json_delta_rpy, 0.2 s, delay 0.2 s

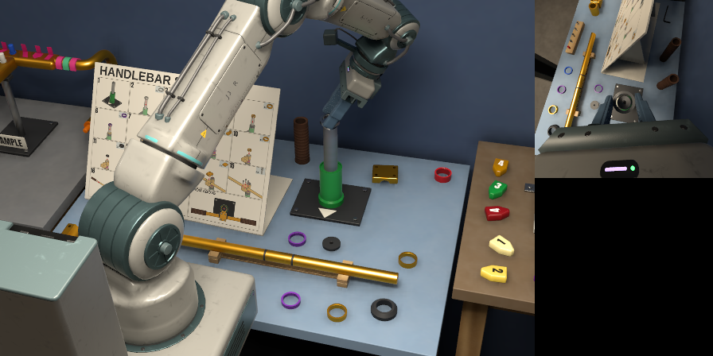R 602 -136 1006, -14 50 -85, 96 27 0, 39. Base. Camera -603 -460 1860, 73 28 -63, 31 -95 -6

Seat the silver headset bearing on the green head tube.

{"arm": {"position": {"x": 0.0, "y": 0.0, "z": -8.4}, "grip": 0.00}}
